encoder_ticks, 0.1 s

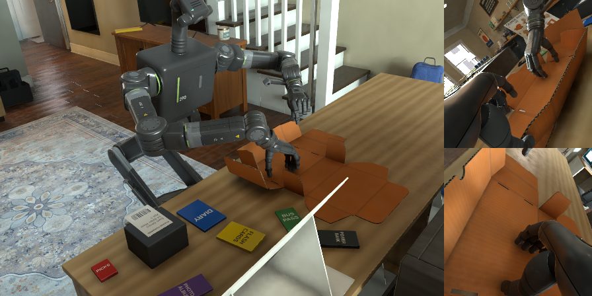R joints 93 30 -78 77 100 -63 -37, 600 -60 17, 1 0 -100, 21 98 0, 63, tips 15 8 125, 22 87 126, 4 85 125, -12 86 122, -28 87 109. L joints 64 68 -53 125 67 -34 13, 511 159 78, 33 -33 -88, -63 62 -47, 46, tips 15 -4 121, 15 -88 122, 6 -44 74, -10 -40 66, -22 -39 59. Torso joints 141. Base. Camera 1282 -980 728, -63 61 -48, 72 69 -6
3106,2385,1160,2919,3191,1328,1630,63,15,8,125,22,87,126,4,85,125,-12,86,122,-28,87,109,2778,2821,1449,3472,2813,1659,2195,46,15,-4,121,15,-88,122,6,-44,74,-10,-40,66,-22,-39,59,141,0,0,2048

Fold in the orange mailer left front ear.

3097,2386,1158,2917,3190,1333,1623,56,15,15,124,21,83,126,4,83,126,-13,86,122,-27,87,109,2840,2753,1439,3399,2923,1621,2080,45,13,-6,121,15,-88,122,5,-44,74,-10,-41,66,-22,-39,59,141,0,0,2048
